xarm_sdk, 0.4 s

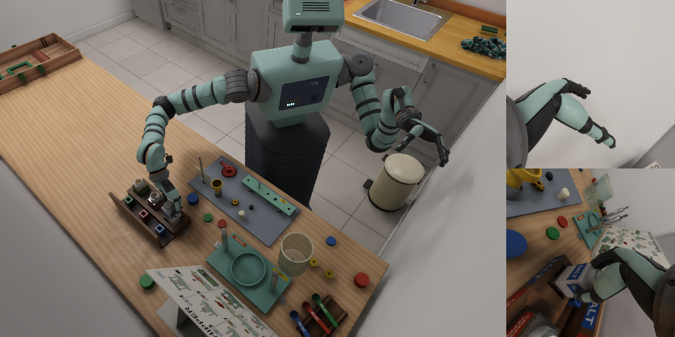R 321 -571 980, 16 -27 -95, 85 52 0, 41, tips 13 12 104, 18 65 105, 3 65 105. L 589 59 1339, 68 -72 -13, -74 -67 -11, 81, tips 13 10 103, 18 -89 104, 3 -89 105. Base. Camera 930 -497 1896, -59 21 -78, 31 95 2
right.set_servo_cartesian([321.0, -571.1, 980.2, 179.9, 18.1, 121.4])
right.set_gripper_position(428)
right.move_thumb(12.7, 12.1, 104.5)
right.move_index(17.6, 65.1, 105.4)
right.move_middle(3.2, 65.5, 105.1)
left.set_servo_cartesian([589.4, 59.0, 1338.6, -139.5, -80.0, -87.9])
left.set_gripper_position(850)
left.move_thumb(12.7, 10.3, 103.3)
left.move_index(17.8, -89.0, 104.3)
left.move_middle(3.4, -89.5, 105.3)
base.move(0.0, 0.0, 0.0)

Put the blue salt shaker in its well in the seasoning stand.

right.set_servo_cartesian([321.0, -571.4, 965.9, 179.9, 18.1, 121.5])
right.set_gripper_position(271)
right.move_thumb(13.8, 33.1, 100.4)
right.move_index(16.9, 51.7, 102.2)
right.move_middle(3.4, 57.1, 103.1)
left.set_servo_cartesian([589.2, 59.0, 1338.7, -139.4, -80.0, -88.0])
base.move(0.0, 0.1, 0.0)
